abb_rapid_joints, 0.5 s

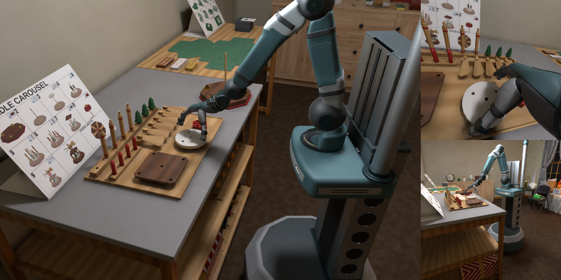R joints 18 9 141 -14 41, 504 -106 822, 35 30 -89, 65 -76 0, 96, tips 15 -22 118, 21 116 118, 4 117 119. Torso joints 474. Base. Camera 423 937 1486, 1 -83 -56, -100 -1 -1
MoveAbsJ [17.6,9.0,140.6,-14.4,40.9], vmax, fine, tool0;
g_MoveTo 96.0;
Set_thumb [15.0,-22.4,117.5];
Set_index [21.0,116.3,117.7];
Set_middle [4.3,116.6,119.2];
Set_torso [474.3];
Set_base [0.0,0.0,0.0];

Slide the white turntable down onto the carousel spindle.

MoveAbsJ [17.5,12.0,141.1,-18.4,41.7], vmax, fine, tool0;
Set_thumb [15.0,-22.6,117.4];
Set_index [20.8,115.9,117.9];
Set_middle [4.3,116.8,119.1];
